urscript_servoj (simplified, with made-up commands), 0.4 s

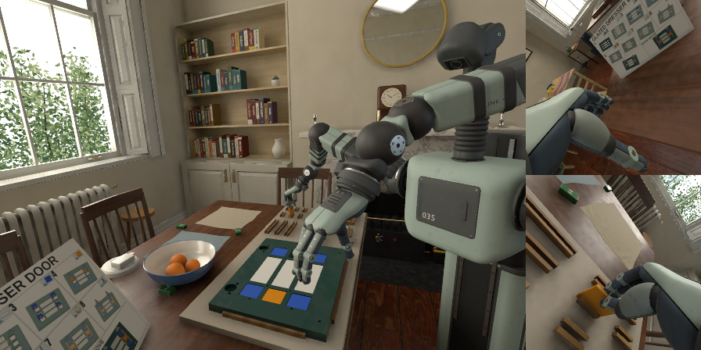R joints 150 57 -96 88 -53 6 -18, 132 -725 70, -1 -1 -100, 64 -77 0, 0, tips 13 35 104, 20 46 105, 5 46 105, -8 34 50. L joints 157 0 30 95 29 -25 3, 553 71 303, 0 0 -100, -100 0 0, 81, tips 13 10 103, 18 -89 104, 3 -89 105, -11 -90 102. Torso joints 643. Base. Camera 802 386 539, -42 -88 -23, -90 44 -6
right: servoj([2.6155, 0.9970, -1.6722, 1.5324, -0.9233, 0.1028, -0.3087])
right: rq_move(255)
right: set_thumb([0.013, 0.035, 0.104])
right: set_index([0.020, 0.046, 0.105])
right: set_middle([0.005, 0.046, 0.105])
right: set_ring([-0.008, 0.034, 0.050])
left: servoj([2.7350, 0.0039, 0.5265, 1.6607, 0.5047, -0.4410, 0.0472])
left: rq_move(0)
left: set_thumb([0.013, 0.010, 0.103])
left: set_index([0.018, -0.089, 0.104])
left: set_middle([0.003, -0.089, 0.105])
left: set_ring([-0.011, -0.090, 0.102])
set_torso([0.643])
set_base([0.000, 0.000, 0.0000])

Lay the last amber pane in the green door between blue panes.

right: servoj([2.6201, 0.9527, -1.7061, 1.5497, -0.9504, 0.0721, -0.2905])
right: set_thumb([0.020, 0.075, 0.073])
right: set_index([0.015, 0.023, 0.092])
right: set_middle([0.003, 0.024, 0.090])
right: set_ring([-0.008, 0.035, 0.047])
left: servoj([2.7353, 0.0055, 0.5259, 1.6621, 0.5042, -0.4400, 0.0467])
set_base([0.000, 0.000, -0.0002])
